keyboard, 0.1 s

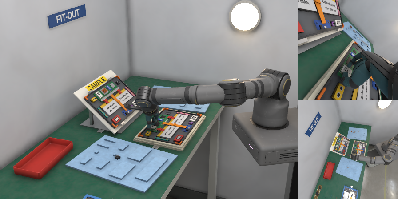R -10 741 1373, -7 100 4, 43 0 90, 10, tips 14 23 91, 15 53 92, 6 37 53. Base. Camera 764, -1 41 91, 100 3 0

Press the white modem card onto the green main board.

> x10
